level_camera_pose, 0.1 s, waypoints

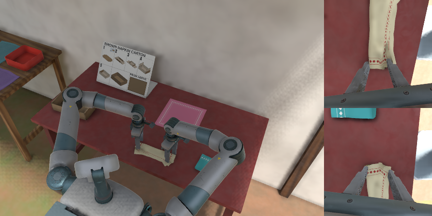R 75 1322 944, 0 100 0, -59 0 -81, 59. L -106 1322 1037, 0 100 0, -22 0 -97, 50. Base. Camera 2158, 1 70 71, 100 -2 0
R519830486500600500441500419059 L473831509500600500478500403050 B500500500

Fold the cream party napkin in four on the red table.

R519834486500600500441500419059 L473834508 B500499500
